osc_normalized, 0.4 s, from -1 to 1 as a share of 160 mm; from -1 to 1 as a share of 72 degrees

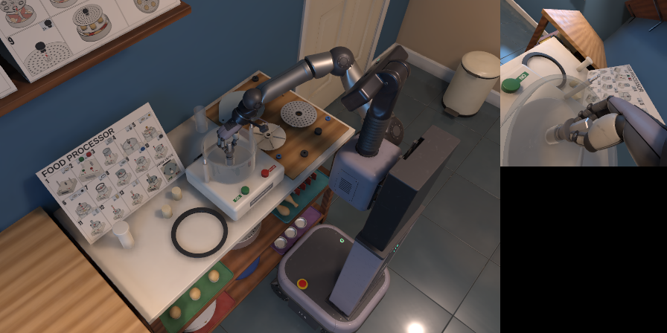R 437 204 175, 2 -1 -100, 36 93 0, 9, tips 13 27 105, 20 49 105, 6 47 106, -8 36 47. Base. Camera -237 811 1257, 42 -44 -80, -72 -69 0

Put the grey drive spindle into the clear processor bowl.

[-0.002, -0.001, -0.055, 0.000, 0.000, 0.000, 1.00, 0.000, 0.000, 0.000, 0.000, 0.000, 0.000, 0.000, 0.000, 0.000, 0.000, 0.000, 0.000, 0.000, 0.000, 0.000]
